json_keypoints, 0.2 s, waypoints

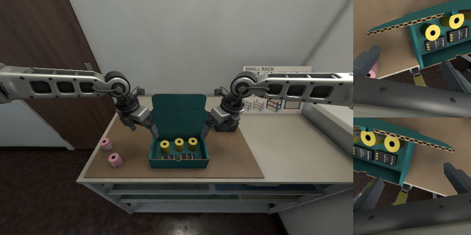R 429 -152 164, 0 17 -99, 47 -87 -15, 110. L 429 131 165, 0 -18 -98, -47 -87 15, 110. Base. Head 0 43. Camera 123 0 528, 73 0 -68, 0 -100 0
{"right": {"points": [429.1, -173.0, 282.5, 398.4, -96.0, 174.2, 458.9, -208.9, 154.3]}, "left": {"points": [428.7, 152.5, 282.8, 398.5, 74.8, 174.7, 459.2, 188.1, 154.6]}, "base": [0.0, 0.0, 0.000], "head": [0.001, 0.752]}

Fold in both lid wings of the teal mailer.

{"right": {"points": [486.0, -172.7, 282.0, 455.2, -95.6, 173.7, 515.8, -208.9, 153.9]}, "left": {"points": [485.0, 152.7, 282.9, 455.7, 74.8, 174.8, 514.5, 189.0, 154.7]}, "base": [0.0, -0.1, 0.000], "head": [0.005, 0.743]}
